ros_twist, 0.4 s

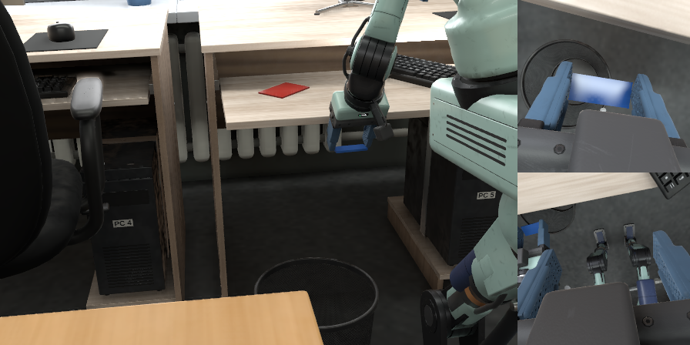R 430 7 868, 0 0 -100, 0 -100 0, 94. L 376 207 606, 54 3 -84, 6 -100 0, 61. Camera -742 484 1041, 91 -8 -40, -10 -99 -3

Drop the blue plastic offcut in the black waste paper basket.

right_twist: {linear: {x: 0.000, y: 0.000, z: 0.000}, angular: {x: 0.00, y: 0.00, z: 0.00}}
right_gripper: {position: 0.094}
left_twist: {linear: {x: -0.022, y: 0.065, z: -0.221}, angular: {x: 0.01, y: 0.04, z: 0.14}}
left_gripper: {position: 0.051}
